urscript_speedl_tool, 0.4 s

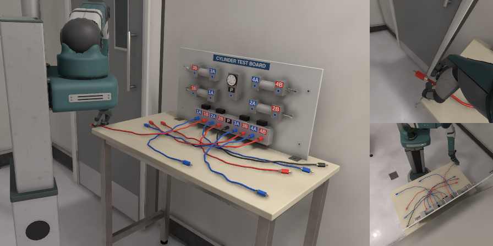R -386 555 1578, -39 92 1, 41 17 90, 11, tips 18 29 107, 18 65 108, 6 44 75. Base. Camera 1396, 2 31 95, 100 -5 0

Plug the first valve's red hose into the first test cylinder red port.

speedl(in_tool([0.000, 0.000, 0.000, 0.00, 0.00, 0.00]), a=5)
rq_move(246)
set_thumb([0.001, 0.014, 0.000])
set_index([0.003, -0.011, -0.001])
set_middle([0.000, 0.000, 0.000])
set_base([0.000, 0.000, 0.000])
